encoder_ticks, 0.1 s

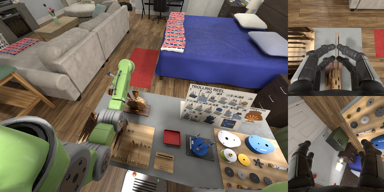R joints 80 -5 57 74 147 105 14, 180 -760 276, 11 -63 -77, 63 64 -44, 126, tips 18 -74 147, 18 74 147, -18 74 147, -18 -74 147. L joints 2 15 49 46 100 133 -63, 594 344 204, 1 50 -86, 100 -3 0, 2, tips 19 9 146, 18 -9 146, -18 -9 146, -18 9 145. Torso joints 827. Base. Head 12 52. Camera 107 15 811, 60 13 -79, 21 -98 0
2961,1997,2698,2891,3724,3241,2208,126,18,-74,147,18,74,147,-18,74,147,-18,-74,147,2075,2215,2607,2573,3183,3560,1332,2,19,9,146,18,-9,146,-18,-9,146,-18,9,145,827,0,0,2048,2184,2639

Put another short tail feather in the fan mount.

2962,1996,2698,2891,3724,3241,2207,126,18,-74,147,18,74,147,-18,74,147,-18,-74,147,2066,2174,2671,2578,3159,3601,1263,12,19,14,146,18,-14,146,-18,-14,146,-18,13,146,827,0,0,2048,2183,2639
